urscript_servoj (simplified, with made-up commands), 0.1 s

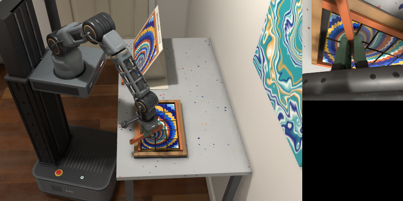R joints 28 49 92 0 39 106, 498 -237 903, -1 0 -100, -72 70 1, 10. Torso joints 587. Base. Camera 687 -1105 2007, -14 69 -71, 98 21 1
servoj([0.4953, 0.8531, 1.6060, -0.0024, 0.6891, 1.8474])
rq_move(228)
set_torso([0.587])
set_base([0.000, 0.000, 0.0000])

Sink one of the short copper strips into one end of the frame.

servoj([0.5025, 0.9989, 1.3212, 0.0041, 0.8239, 2.1980])
rq_move(255)
set_base([0.000, 0.000, -0.0003])
